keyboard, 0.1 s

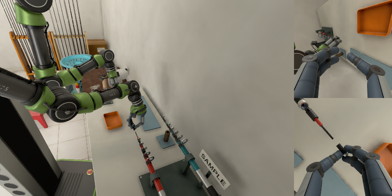R -17 657 579, -16 96 -22, -97 -11 21, 0, tips 0 -9 145, 12 10 147, -12 4 145. L -135 546 750, 38 59 -72, -5 79 62, 16, tips 0 17 145, 12 -16 147, -12 -16 146. Base. Camera 747, 5 61 79, 100 -9 0

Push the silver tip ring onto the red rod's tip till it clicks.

-
